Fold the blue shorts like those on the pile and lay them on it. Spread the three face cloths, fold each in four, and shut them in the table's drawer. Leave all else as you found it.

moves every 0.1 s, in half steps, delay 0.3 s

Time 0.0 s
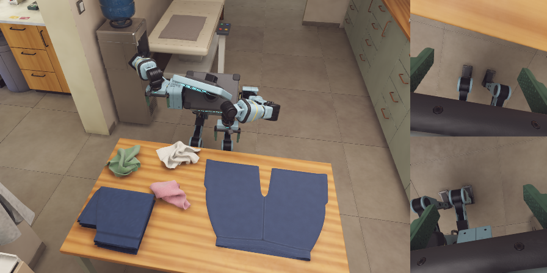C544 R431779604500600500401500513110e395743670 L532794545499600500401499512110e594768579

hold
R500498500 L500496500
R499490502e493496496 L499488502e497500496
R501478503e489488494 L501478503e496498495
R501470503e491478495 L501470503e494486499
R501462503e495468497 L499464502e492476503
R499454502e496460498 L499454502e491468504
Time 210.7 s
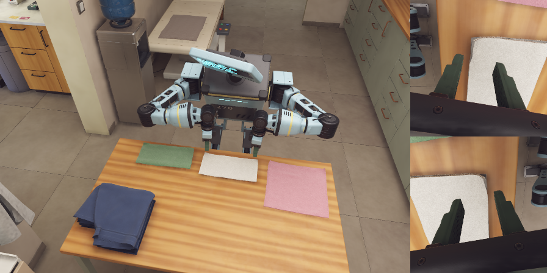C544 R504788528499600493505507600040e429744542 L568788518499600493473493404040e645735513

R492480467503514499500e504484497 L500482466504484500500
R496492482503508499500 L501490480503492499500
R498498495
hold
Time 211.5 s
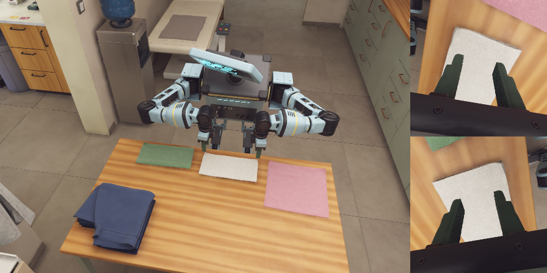C544 R502778518500600501526499596040e430739541 L568778507500600500496500400040e644732512

R503500499 B499510499
B499513499
L500500500 B499517499
B499520499
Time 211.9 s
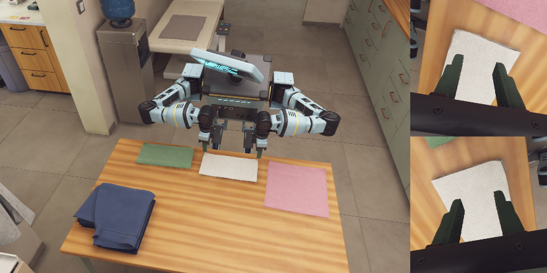C544 R504779517500600500526500596040e432739541 L570779506500600500496500400040e645732512

B499523498
B499525498
B499527498
B499530498
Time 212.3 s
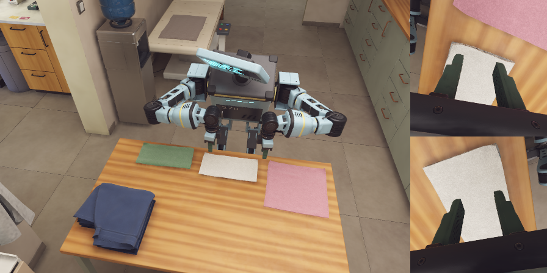C544 R512779517500600500527500596040e439739541 L577779505500600500496500400040e652732511

B499532498
B499534498
B499535498
B498536497
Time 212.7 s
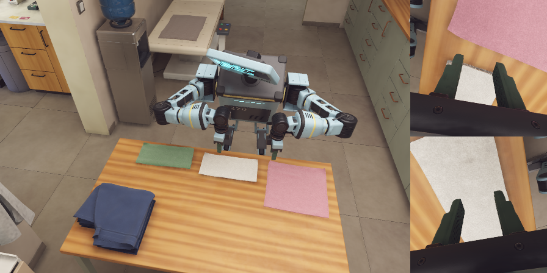C544 R522779515500600500527500596040e450739540 L587779504500600500495500400040e663732509

B498537497
B498538497
B499539498
B499539498
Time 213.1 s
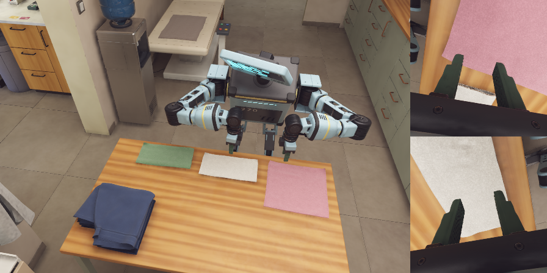C544 R538779513500600500528500596040e465739538 L604779501500600500494500400040e678732506

B498538497
B498537497
B498536498
B499535498
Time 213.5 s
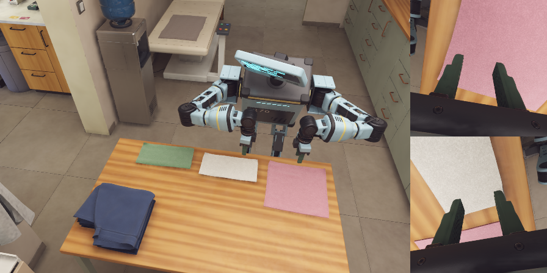C544 R555779511500600500529500596040e481739537 L620779498500600500493500400040e694732503

B499534497
B499532497
B499530498
B499528499
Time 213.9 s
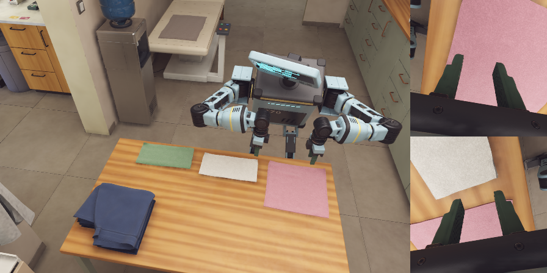C544 R568778509500600500529500596040e497739535 L633779496500600500493500400040e709732500

B499525499
B499522498
B499519498
B499516499
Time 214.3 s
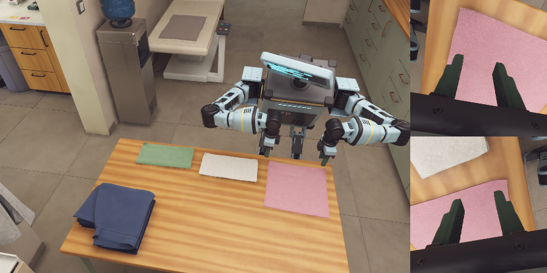C544 R581778507500600500530500595040e510739534 L646779494500600500492500400040e722732497

B499513499
B499510499
B500507500
hold
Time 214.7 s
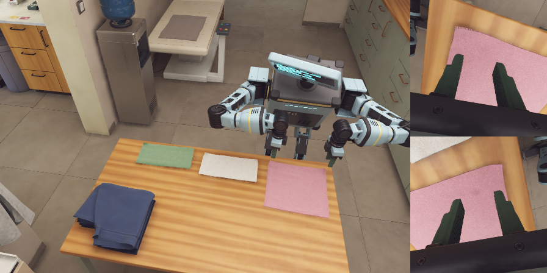C544 R589778506500600500530500595040e518739533 L654779493500600500492500400040e730732495

hold
hold
hold
hold
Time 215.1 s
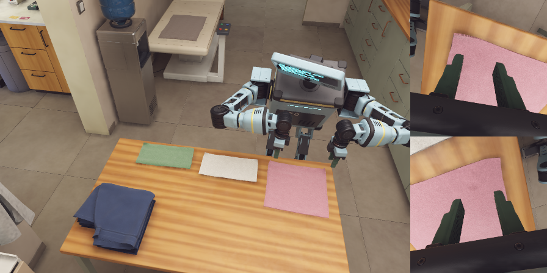C544 R592778506500600500530500595040e521739533 L657779492500600500492500400040e733732494

R497502487500502500500 L497502487500498500500
R492506471500504500500 L492506471500496500500
R488510453500506500500 L487510455500496500500
R486510443500508500500 L484510444500494500500
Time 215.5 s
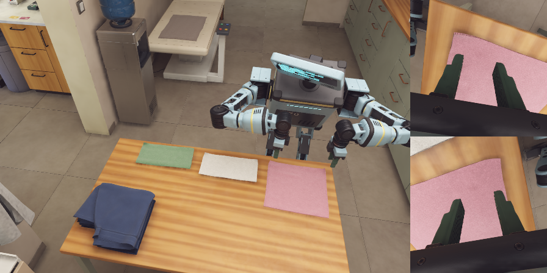C544 R592778505500600500531500595040e521739533 L657779492500600500492500400040e733732494

R485510438500508500500 L483510437500492500500
R486512436500508500500 L483510437500492500500
R485512438500508500500 L484510440500494500500
R485512438498508499500 L484510440497494501500
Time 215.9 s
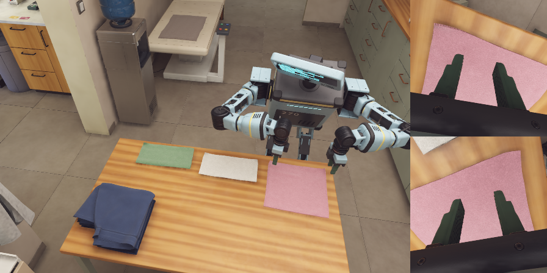C544 R589780497500600501535499594040e522740532 L654780483500600500495500400040e730733493

R485512438498508499500 L484512440497492501500
R485512438499508502500 L482512439500492500500e469500491
R485510438499508502500e524496483 L482512439500494500500e466498492
R485510438498508499500e527496482 L484510440500492500500
